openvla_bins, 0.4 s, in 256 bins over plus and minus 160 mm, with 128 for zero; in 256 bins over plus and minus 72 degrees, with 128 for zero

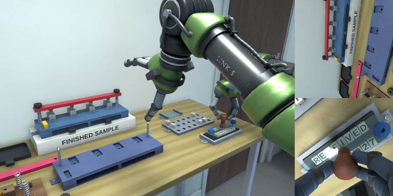R 308 74 945, 1 94 34, 100 -4 8, 20, tips 0 -19 144, 12 18 146, -12 19 146. L -18 -22 596, -49 28 83, 30 94 -14, 126, tips 0 75 145, 12 -74 147, -12 -74 147. Base. Camera 471, 2 -94 -34

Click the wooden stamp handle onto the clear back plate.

128 134 129 128 128 128 11 128 129 127 128 128 128 128 129 129 128 128 127 128 128 128 255 128 128 128 128 128 128 128 128 128 128 128 128
